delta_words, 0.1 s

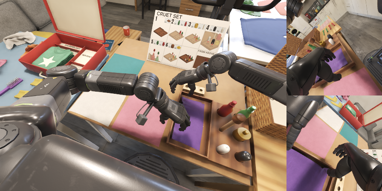R 178 499 345, 8 100 -4, -93 8 37, 60, tips 15 9 124, 21 84 126, 4 85 125, -12 85 122, -28 87 110. L 113 500 182, 8 100 -3, -93 8 37, 60, tips 15 -9 125, 21 -84 125, 4 -85 125, -13 -85 122, -28 -87 109. Base. Head 20 54. Camera 607, -1 84 55, 100 1 0

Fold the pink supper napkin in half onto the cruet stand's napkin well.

R left 11 up 8 away 2 tipleft 2 open 1t500500500i500500500m500500500r500500500 L left 10 up 8 away 3 tipleft 1 open 1t500500500i500500500m500500500r500500500l500500500 B500500500 E499500
